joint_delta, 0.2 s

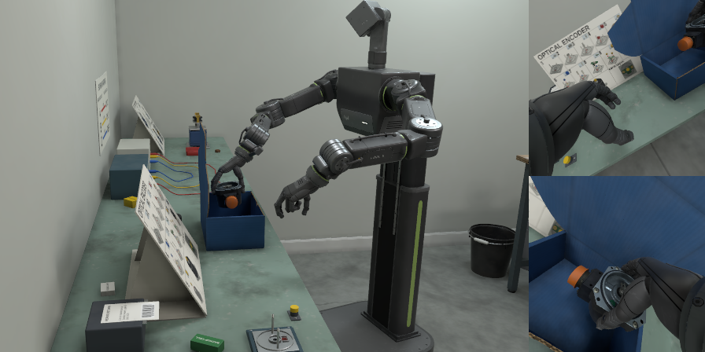R joints 69 8 -82 69 33 -69 86, 637 39 134, 5 19 -98, 97 -24 0, 81, tips 11 -6 104, 17 91 102, 3 86 107, -11 90 102, -21 90 84. L joints 61 61 -63 67 101 -54 -16, 597 397 170, -9 -25 -96, -96 27 2, 50, tips 13 -8 105, 20 -70 105, 5 -71 105, -8 -34 56, -18 -33 50. Torso joints 779. Base. Camera 1282 1622 655, -42 -87 -26, -90 43 2

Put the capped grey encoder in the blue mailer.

R466485479455470549516486t494525501i499490502m502482500r500495502l502495503 L499501500502500501500501t500500500i500500500m500500500r500500500l500500499 B500500500
